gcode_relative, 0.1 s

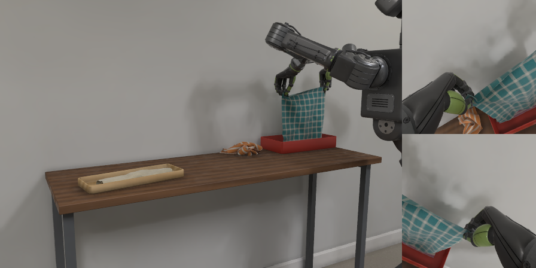R 575 -158 304, 17 0 -99, 99 -1 17, 0, tips 15 41 125, 22 51 126, 4 49 126, -13 47 122, -27 49 109. L 572 93 286, 17 0 -99, -99 -1 -17, 0, tips 15 -45 122, 21 -57 125, 4 -56 125, -12 -51 121, -28 -53 110. Base. Camera -851 1285 376, 88 -45 -16, -46 -89 0

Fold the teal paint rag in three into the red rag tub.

T1 G91 G1 X3.8 Y-0.5 Z-3.1 A-0.2 B-0.3 C0.0 S0.0
T2 G91 G1 X4.1 Y-0.3 Z-3.5
